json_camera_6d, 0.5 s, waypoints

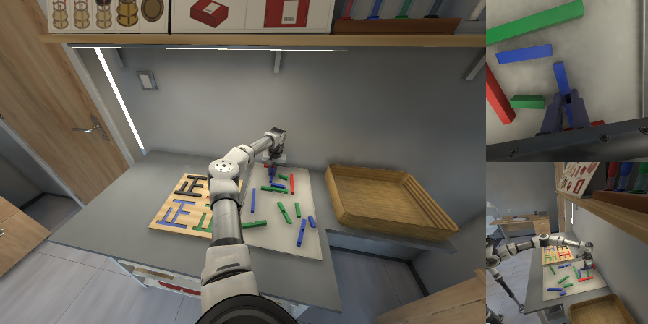R 152 61 854, 0 79 62, -97 -14 18, 13. Base. Head 3 38. Camera 600, 0 -79 -62
{"arm": {"position": [0.152, 0.061, 0.854], "rotation": [-0.231, 0.601, -0.765, -0.973, -0.141, 0.183], "gripper": 0.013}, "base": [0.000, 0.000, 0.000], "head": [0.052, 0.664]}

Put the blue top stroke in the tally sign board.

{"arm": {"position": [0.123, 0.037, 0.820], "rotation": [-0.113, 0.616, -0.780, -0.994, -0.069, 0.090], "gripper": 0.000}, "base": [0.000, 0.000, 0.000], "head": [0.052, 0.664]}
